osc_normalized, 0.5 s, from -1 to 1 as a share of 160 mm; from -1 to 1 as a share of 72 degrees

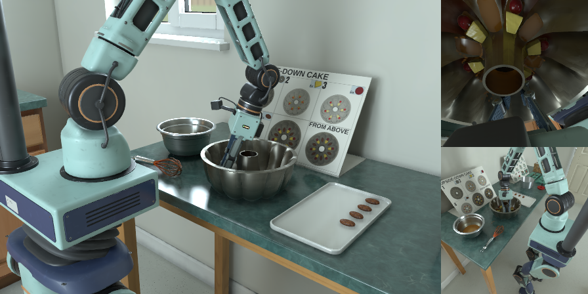R 373 -40 37, -24 24 -94, -71 -70 1, 21. Base. Camera -386 -697 473, 71 62 -34, 66 -75 0

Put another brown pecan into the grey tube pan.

[0.002, -0.007, 0.347, 0.000, 0.001, -0.043, 0.60, 0.000, 0.000, 0.000]
